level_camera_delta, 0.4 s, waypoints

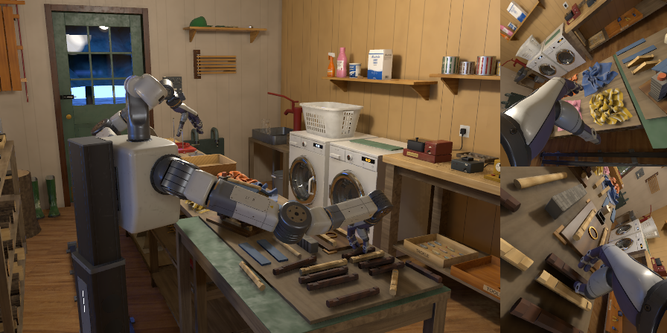R 386 644 1481, 20 97 10, -46 1 89, 29, tips 15 25 124, 24 68 125, 6 69 125, -10 40 66, -22 39 60. L -269 319 2001, 0 100 0, -77 0 -64, 96, tips 15 12 123, 21 -106 124, 4 -106 125, -13 -107 122, -28 -104 102. Base. Camera 685, 0 23 97, 100 0 0

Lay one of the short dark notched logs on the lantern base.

R500510500500500500501t500499500m500500500r500500500l500500500 L500500500 B500500500
